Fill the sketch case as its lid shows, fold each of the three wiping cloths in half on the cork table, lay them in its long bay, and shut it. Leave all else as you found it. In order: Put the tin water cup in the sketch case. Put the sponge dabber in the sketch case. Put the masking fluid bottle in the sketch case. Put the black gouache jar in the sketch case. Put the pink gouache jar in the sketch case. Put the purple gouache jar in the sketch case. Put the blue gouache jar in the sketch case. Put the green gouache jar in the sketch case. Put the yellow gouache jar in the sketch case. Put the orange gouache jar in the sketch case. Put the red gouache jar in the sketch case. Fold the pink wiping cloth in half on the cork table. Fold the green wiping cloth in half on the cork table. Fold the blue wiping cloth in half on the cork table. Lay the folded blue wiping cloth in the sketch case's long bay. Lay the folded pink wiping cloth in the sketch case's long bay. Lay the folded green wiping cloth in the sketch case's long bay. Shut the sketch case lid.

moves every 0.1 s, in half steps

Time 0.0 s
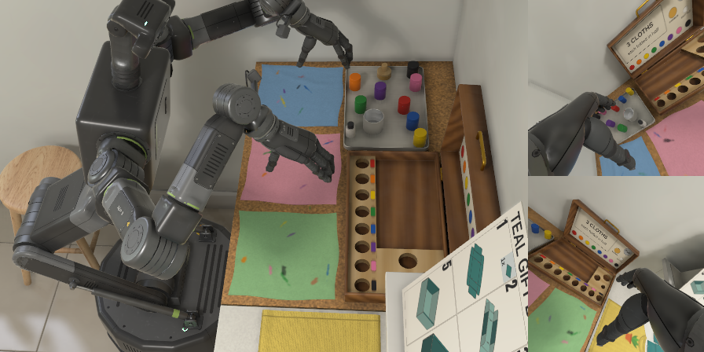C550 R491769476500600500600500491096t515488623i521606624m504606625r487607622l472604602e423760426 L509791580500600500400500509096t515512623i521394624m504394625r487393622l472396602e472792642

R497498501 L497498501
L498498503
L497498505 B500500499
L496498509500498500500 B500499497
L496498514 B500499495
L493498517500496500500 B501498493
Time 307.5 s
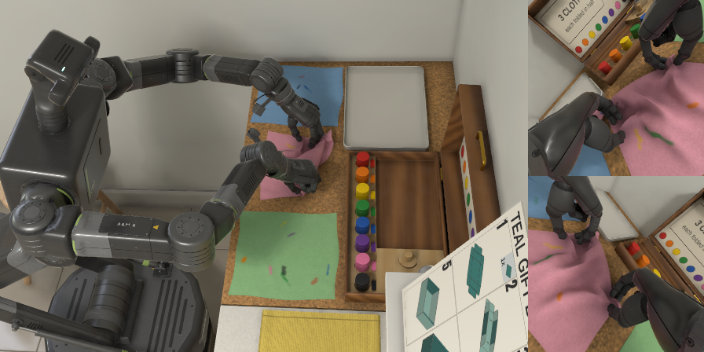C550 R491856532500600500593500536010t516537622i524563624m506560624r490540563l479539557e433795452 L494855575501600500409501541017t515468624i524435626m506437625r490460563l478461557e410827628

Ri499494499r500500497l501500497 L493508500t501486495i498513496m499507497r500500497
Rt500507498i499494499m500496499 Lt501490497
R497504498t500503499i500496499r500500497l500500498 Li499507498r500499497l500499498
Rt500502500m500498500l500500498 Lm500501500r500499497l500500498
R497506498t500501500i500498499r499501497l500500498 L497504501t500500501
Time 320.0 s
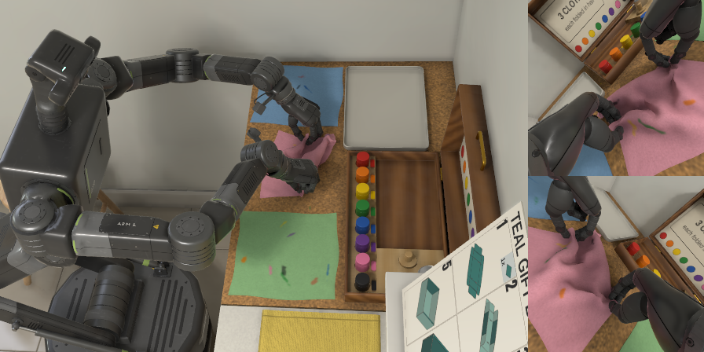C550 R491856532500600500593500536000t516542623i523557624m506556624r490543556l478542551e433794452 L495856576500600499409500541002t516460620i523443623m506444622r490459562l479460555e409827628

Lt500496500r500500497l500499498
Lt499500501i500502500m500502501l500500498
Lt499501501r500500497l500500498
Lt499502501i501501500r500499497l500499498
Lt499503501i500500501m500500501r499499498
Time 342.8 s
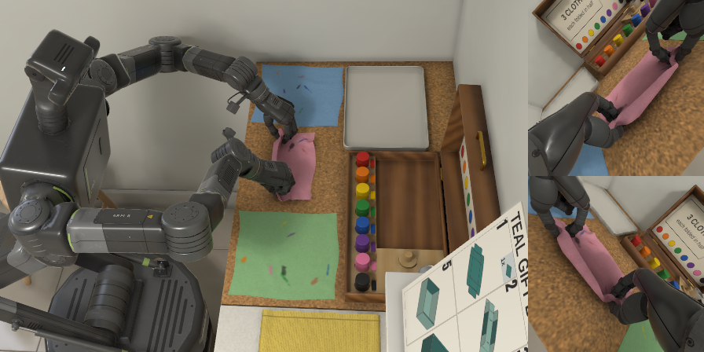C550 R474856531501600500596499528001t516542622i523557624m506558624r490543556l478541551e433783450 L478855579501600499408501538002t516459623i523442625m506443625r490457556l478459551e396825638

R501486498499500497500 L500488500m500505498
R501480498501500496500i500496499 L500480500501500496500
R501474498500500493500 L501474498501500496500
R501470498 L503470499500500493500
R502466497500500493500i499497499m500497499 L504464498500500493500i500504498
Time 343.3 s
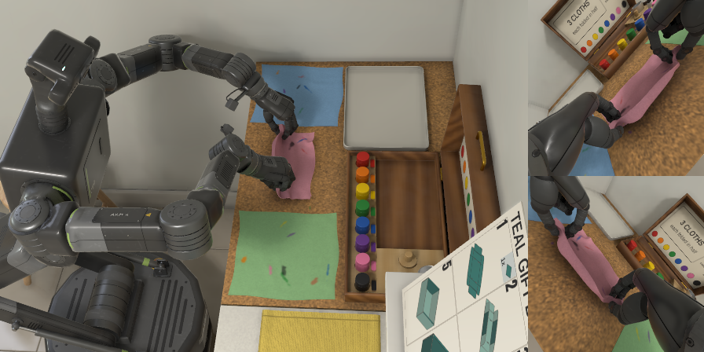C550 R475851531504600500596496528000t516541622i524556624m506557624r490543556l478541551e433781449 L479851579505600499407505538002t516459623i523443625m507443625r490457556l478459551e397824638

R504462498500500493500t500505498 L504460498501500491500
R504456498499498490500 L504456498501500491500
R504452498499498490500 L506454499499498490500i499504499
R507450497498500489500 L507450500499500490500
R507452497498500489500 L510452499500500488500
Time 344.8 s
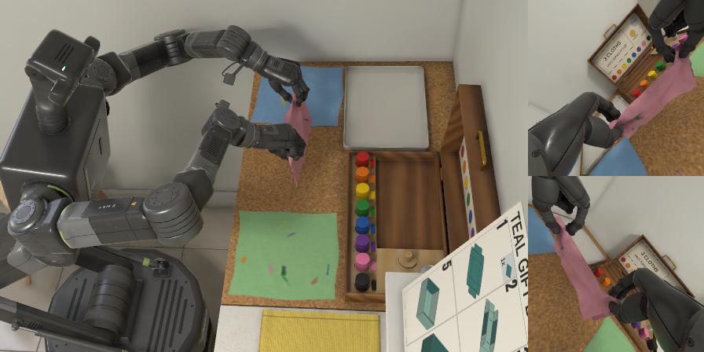C550 R486820530531595497591471530000t516541623i524556625m506556624r490543556l478541551e429765448 L490820579532595498412530537002t516459623i523443625m507443625r490457556l478459551e403818637

R526464493 L527462496500500493500
R530468494501500496500t500507498i499495498 L529468495
R529474495 L531474496
R528478494m500496498 L528478497
R524480496 L523480498
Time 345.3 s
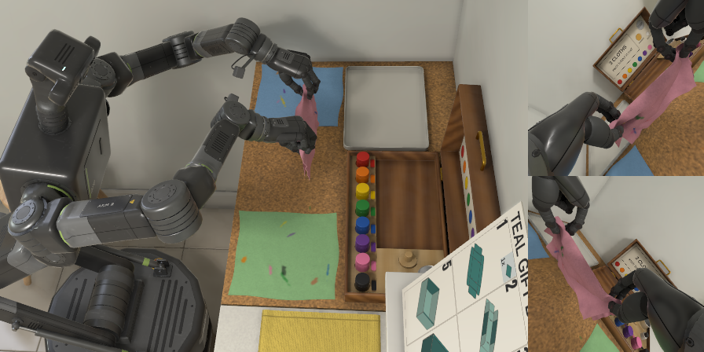C550 R493814529534594497590469530000t516541623i524556625m506556625r490543556l478541551e429763448 L497814578533594497413532537002t516459623i523443625m507443625r490457556l478459551e410817633

R519484496 L518482498
R514486497 L516486498
R511490498 L511488498
R507492497
L501494498
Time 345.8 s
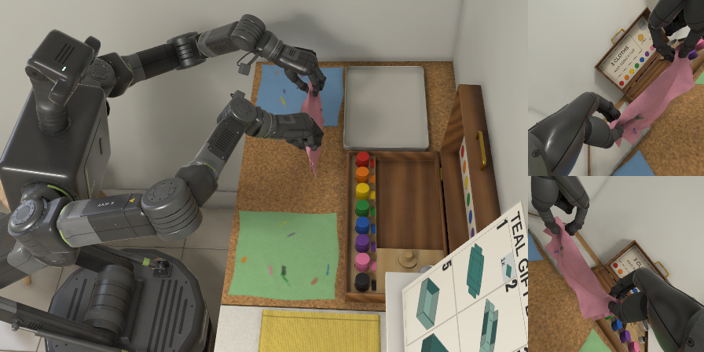C550 R497811529534594497590469530000t516541623i524556625m506555625r490543556l478541551e429763449 L501812578533594497413532537002t516459623i523443625m507443625r490457556l478459551e413816631

hold
hold
hold
hold
hold
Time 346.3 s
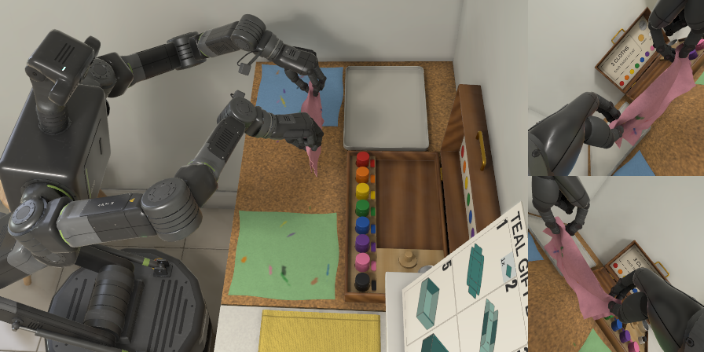C550 R497811529534594498590468530000t516541623i524556625m506555625r490543556l478541551e429763449 L501812578534594497413532537002t516459623i523443625m507443625r490457556l478459551e414816630

hold
hold
hold
hold
R499504497 L498502499
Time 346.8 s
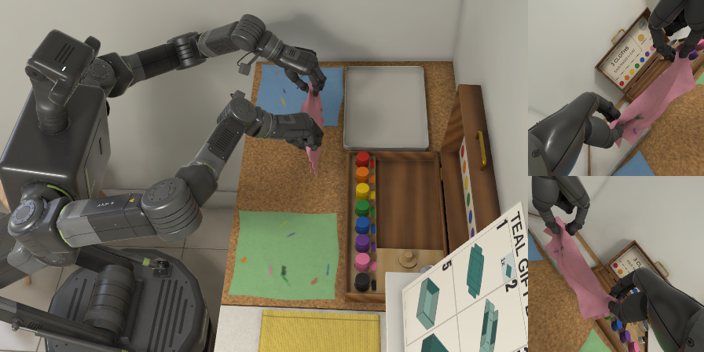C550 R497811529534594497590468530000t516541623i524556625m506555625r490543556l478541551e429763449 L501812578534594497413532537002t516459623i523443625m507443625r490457556l478459551e414816630

R501510498 L501510498
R502518497 L504518498
R504522498 L504522498
R506528499 L507528497
R507534500 L508532495
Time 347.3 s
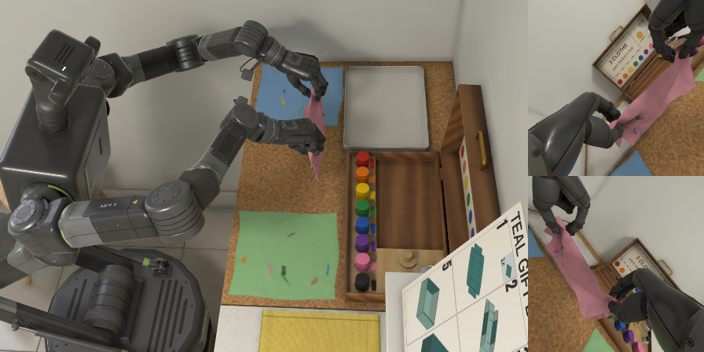C550 R498817529534594497590469530000t516541623i524556625m506555625r490543556l478541551e430765449 L502817577534594497413532537001t516459623i523443625m507443625r490457556l478459551e413818630

R508540498498502499500 L510540495499500497500
R508546498 L508544495
R501546498 L501546496
R493546500 L492544497
R483544501 L483544496
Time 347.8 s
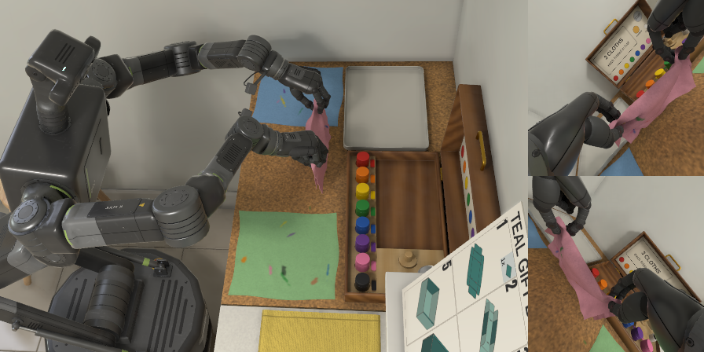C550 R499828529534594496590469529000t516541623i524556625m506555625r490543556l478541551e431771451 L503828577535594497413533537001t516459623i523443625m507443625r490457556l478459551e410823630

R477542502501500503500 L478540500501500503500
R470538502501500506500 L471538500501500506500
R467534500501500506500 L467534502500500507500
R464532500500500507500 L464532500500500507500
R464532500502500508500 L463532502502500508500
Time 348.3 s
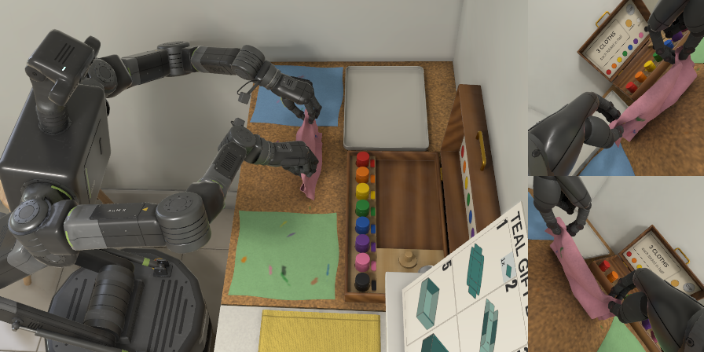C550 R492837530530595497592472529000t516541623i524556625m506555625r490543556l478541551e432776450 L496837577530595497412529537001t516459623i523443625m507443625r490457556l478459551e403826633

R463532502501500510500 L463532502502500511500
R464534500502500511500 L463532502502500511500
R464534500501500513500 L464532500501500513500
R464534500501500513500 L464534500501500513500
R466532501500500512500 L467534500500500512500
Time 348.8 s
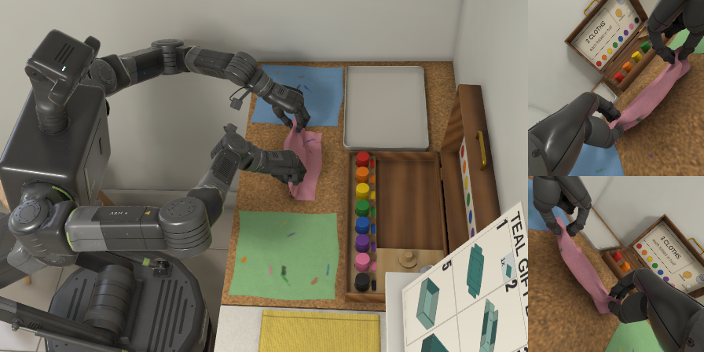C550 R483846530521598498594481529000t516541623i524556625m506555625r490543556l478541551e433779450 L488846578521598498409520537001t516459623i523443625m507443625r490457556l478459551e398826636

R467532502501500510500 L467532502501500510500
R470530502501500510500 L470530502502500508500
R474528500 L476526501500500507500
R479522499501500506500 L481522500501500506500
R484520499 L486518500
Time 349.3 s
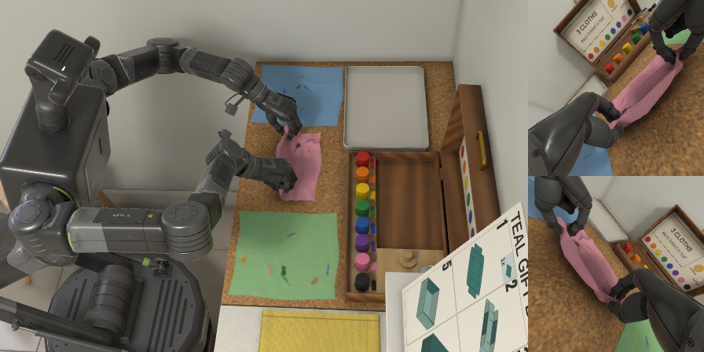C550 R477853531515599498595486529000t516541623i524556625m506555625r490543556l478541551e433783450 L482853579515599499408515537001t516459623i523443625m507443625r490457556l478459551e394826638

R488512500501500503500 L488512500501500503500
R491508499 L491508499
hold
L497500498
Lt500493498
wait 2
R498498499 Lt500495498i500503499m499503498r500500501
Lt500502500i500498500m500498500r500501504l500501501
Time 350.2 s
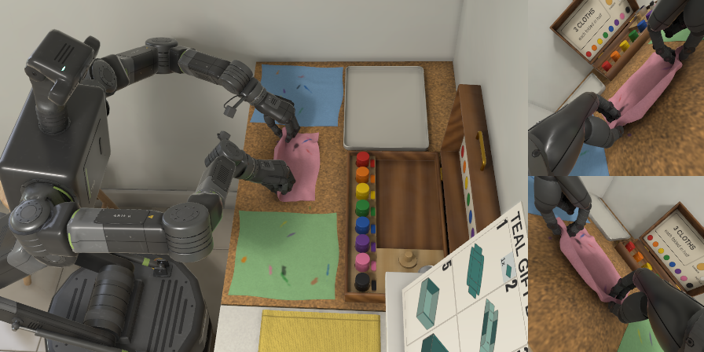C550 R476855531514599498595487529000t516541623i524556625m506555625r490543556l478541551e433784450 L481855579514599499408514537001t516459623i523443625m506443625r490457556l478459551e393826639

Lt499510501i500493500m500493500r500502508l501502506
Lt499513502i500491501m500491501r500501506l501502507
hold
Lr500500502l500500504
Lt500503500i500499500r500500502l500500502
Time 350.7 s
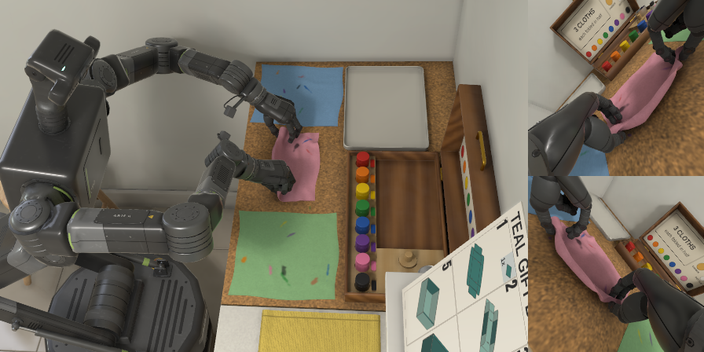C550 R476855531514599498595487529000t516541623i524556625m506555625r490543556l478541551e433784450 L481855579514599499408514537022t515471625i524434626m506434625r490459564l479461559e393826639

Lt500503500
Lr500501501
Lr500501501
hold
hold
hold
Lt501502500
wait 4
L496494499
L496490499
L494486501
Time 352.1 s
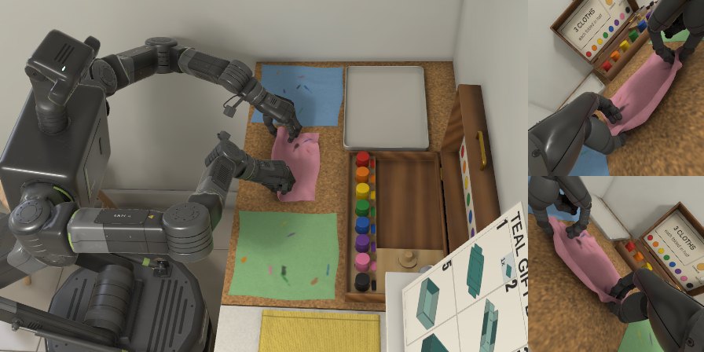C550 R476855531514599498595487529000t516541623i524556625m506555625r490543556l478541551e433784450 L480854579514599499408514537025t516474624i524434626m506434625r490460566l479461560e393826639

L496486499t499499500
L496488499
L494490498
L496492499
hold
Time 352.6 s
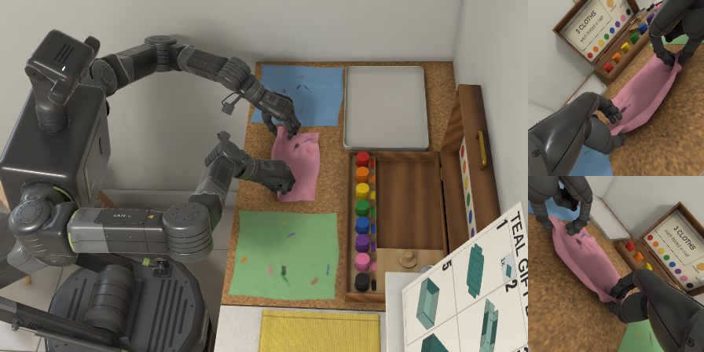C550 R476855531514599498595487529000t516541623i524556625m506555625r490543556l478541551e433784450 L480852579514599499408514537024t515473624i524434626m506434625r490460566l479461560e393825640

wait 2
Lt500498500i500503500m500503500
Lt500495500i500506500m500505500
Lm500506500
Lt500496500i500506500m500506500
Lt500496500i500506500m500506500
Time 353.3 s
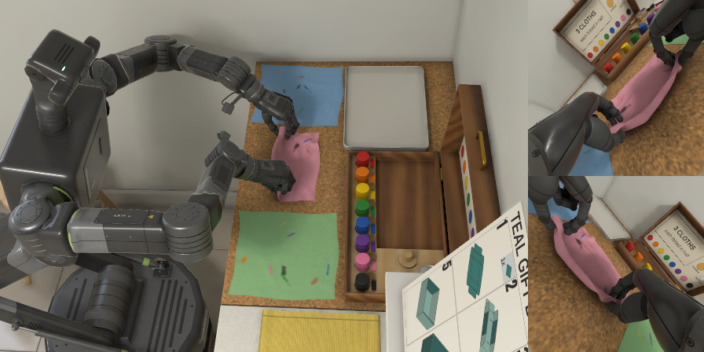C550 R476855531514599498595487529000t516541623i524556625m506555625r490543556l478541551e433784450 L480852579514599499408514537014t515468624i524440626m506440626r490460566l479461560e393825640

Lt500496500i500506500m500506500
Lt500496500i500506500m500506500
Lt500496500i500506499m500506499
Lt500496500i500506499m500506499
Lt500495500i500506499m500506500
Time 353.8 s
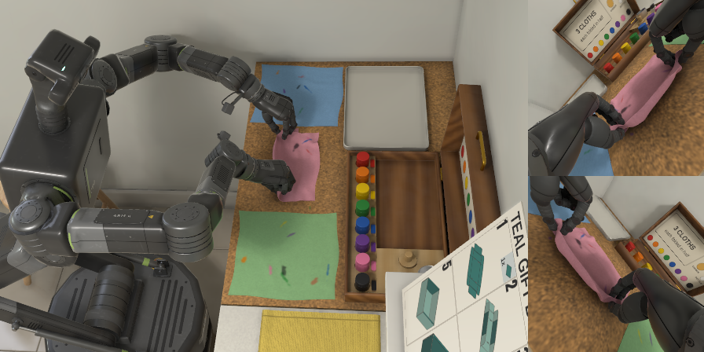C550 R476855531514599498595487529000t516541623i524556625m506555625r490543556l478541551e433784450 L480852579514599499408514537001t515464625i524448626m506448625r490460566l479461560e393825640

Lt500494500i500505499m500505500
Lm500505499
Lt501491497i498504498m500505497
Lt501485496i497507498m499508496r500500498l500500498
Lt501483494i497508497m499509495r500500497l501500497
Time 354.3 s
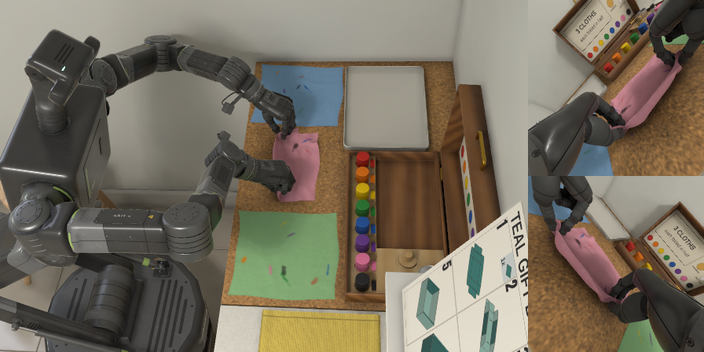C550 R476855531514599498595487529000t516541623i524556625m506555625r490543556l478541551e433784450 L480852579514599499408514537000t515464626i524450626m507449627r490460565l479461559e393825640

Lt501484495
Lr500500497l501499497
Lr500500497
Ll500500498
Lr500500497l500500498
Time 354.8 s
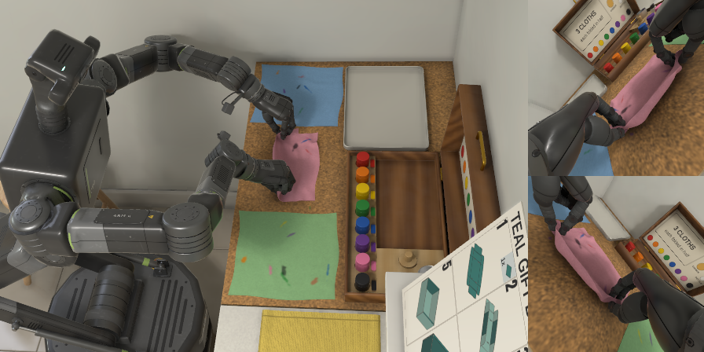C550 R476855531514599498595487529000t516541623i524556625m506555625r490543556l478541551e433784450 L480852579514599499408514537000t515464626i525451625m508449627r490460560l479460555e393825640

Ll500500498
Lr500499497l500499498
Ll500499498
hold
Lr499499499l500499498
hold
Lr500499499
Lr500499499
R498496499 L498496499r500498499
R499494497 L499492497501500498500
R501488498 L501486498
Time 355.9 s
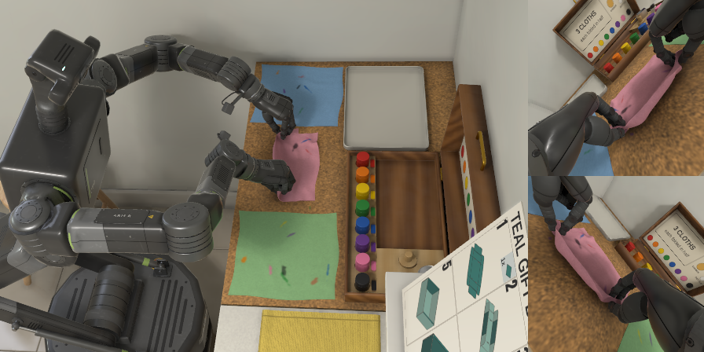C550 R476854531514599498595487529000t516541623i524556625m506555625r490543556l478541551e433784450 L480852579514599499408514537000t515464626i525451625m508449627r490457556l478458551e393825640

R501482498501500498500 L502480497
R503476499501500496500 L502476497499500497500
R503472499 L502472497
R504466498501500496500 L504468498501500496500
R504462498501500496500 L507462497501500496500
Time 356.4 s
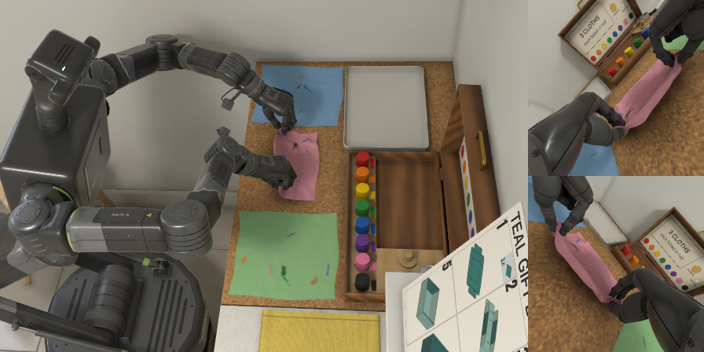C550 R477849531516599498595485529000t516541623i524556625m506555625r490543556l478541551e433781450 L481847579516599499408516537000t515464626i525451625m508449627r490457556l478458551e395824639

R506458499501500496500 L508456495499500494500
R507454500499498494500 L508450495499500494500
R510450499500498493500 L509450497500500493500e514484500
R511448498498500492500 L512450496500500493500
R514450497500500493500 L515450495501500491500
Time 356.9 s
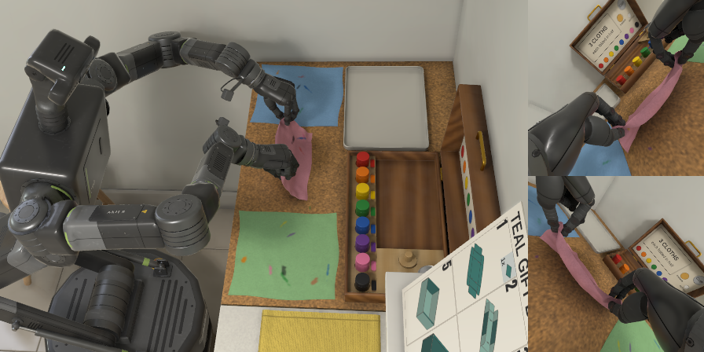C550 R480839531521598498593480530000t516541623i524556625m506555625r490543556l478541551e432775449 L484836578521598499409520537000t515464626i525451625m508449627r490457556l478458551e398821639

R516452498499500490500 L518450495499500490500
R518452498499500490500 L519452496499500490500
R518452498500500488500 L519452496499500490500
R518452498499500490500 L519452496499500490500
R518452498499500490500 L519452496499500487500
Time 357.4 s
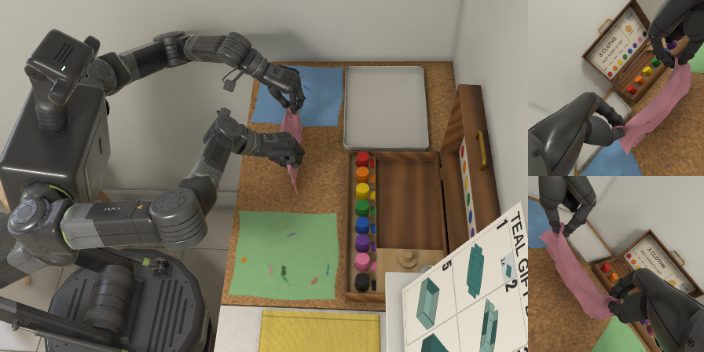C550 R485828531529596498592473530000t516541623i524556625m506555625r490543556l478541551e431770448 L489825578529596498411527537000t515464626i525451625m508449627r490457556l478458551e403820637

R521456497499500490500 L522456495499500490500
R524460496498500492500 L524458496500500493500
R527466496499500494500 L527466496501500496500
R528470497 L529470495
R527476496501500498500 L527478496499500497500
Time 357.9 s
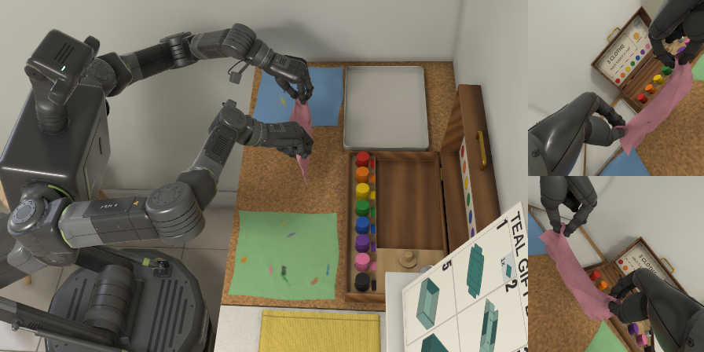C550 R491819530534594497590469530000t516541623i524556625m506555625r490543556l478541551e430766449 L495817577534594498413532537000t515464626i525451625m508449627r490457556l478458551e408818634

R522482495 L522480495
R518484495 L517484497
R514486497 L514486497
R508490498 L509490497
hold
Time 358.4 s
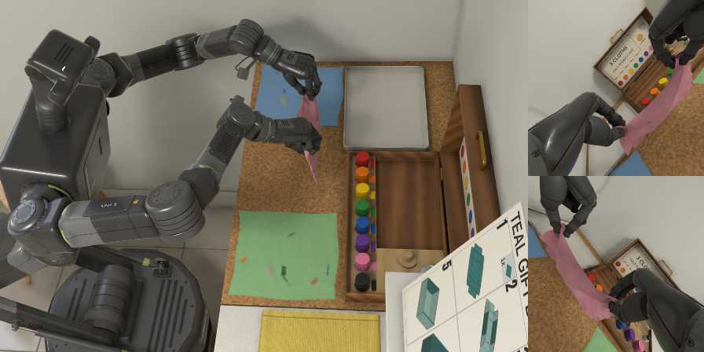C550 R496816530534594497590469530000t516541623i524556625m506555625r490543556l478541551e430766450 L500814576534594497413533537000t515464626i525451625m508449627r490457556l478458551e412818631

hold
hold
hold
hold
hold
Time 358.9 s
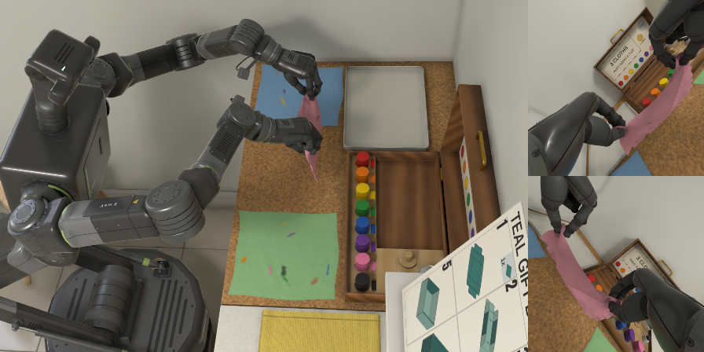C550 R496816530534594497590468530000t516541623i524556625m506555625r490543556l478541551e430766450 L500814576534594497413533537000t515464626i525451625m508449627r490457556l478458551e413818631

hold
hold
hold
hold
R501502498 L501502498
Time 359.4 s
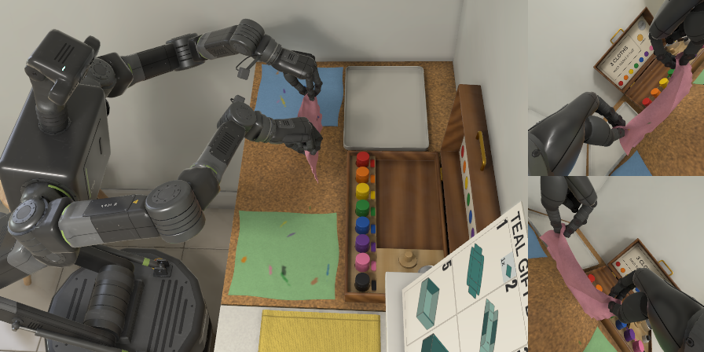C550 R496816530534594497590468530000t516541623i524556625m506555625r490543556l478541551e430766450 L500814576534594497413533537000t515464626i525451625m508449627r490457556l478458551e413818631

R504506498501500498500 L506506499
R509514497499500497500 L510514499501500498500
R512516496 L513516499
R515522495501500496500 L514522500501502496500
R515524495501500496500 L516528501
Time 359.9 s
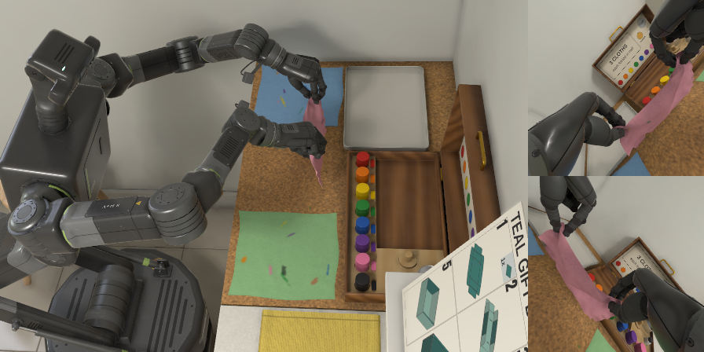C550 R499821530536593497589467530000t516541623i524556625m506555625r490543556l478541551e431768450 L503818577536593497414534537000t515464626i525451625m508449627r490457556l478458551e412819630

R512534496501500496500 L512534500499500497500
R504536498 L504536498499500497500
R491536499499500497500 L489538498499500497500
R478532500499500497500 L478534500
R468526501501500496500 L468526501499500497500
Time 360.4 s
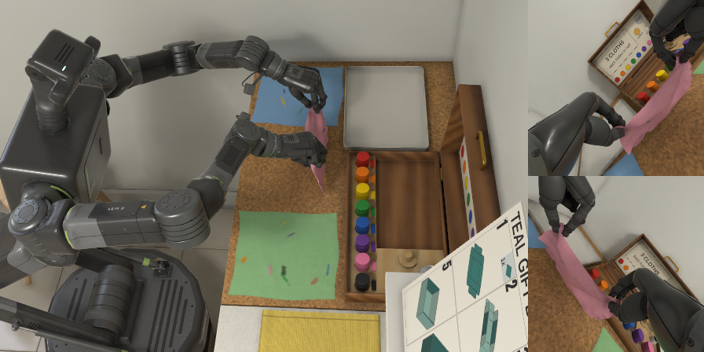C550 R498829530538592497589465530000t516541623i524556625m506555625r490543556l478541551e432773451 L503827577537593497414536537000t515464626i525451625m508449627r490457556l478458551e408823631

R461520501501500496500 L463522502501500496500
R458516501501500496500 L458518501501500496500
R458514501 L457518503501500496500
R460518503499500497500 L460518503
R461520501499500497500e501502506 L460522503499500497500
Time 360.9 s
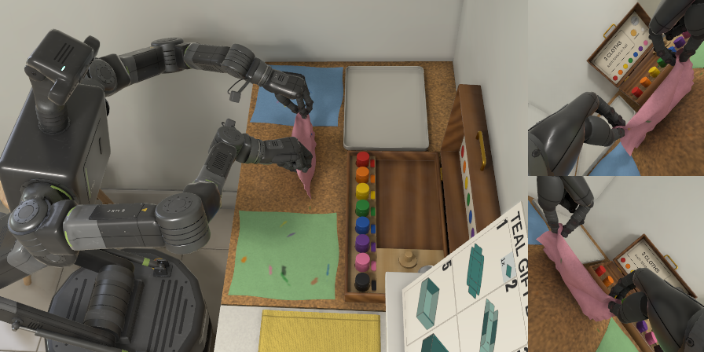C550 R489834530541591497588462530000t516541623i524556625m506555625r490543556l478541551e432775450 L494832578540591497416539537000t515464626i525451625m508449627r490457556l478458551e399825637

R461522501499500494500e503508507 L461522501499500497500
R461520501e503508507 L461522501501500496500
R460522503499500497500 L461524501501500496500
R464522500499500497500 L463524502
R466526501499500497500 L465528503499500497500
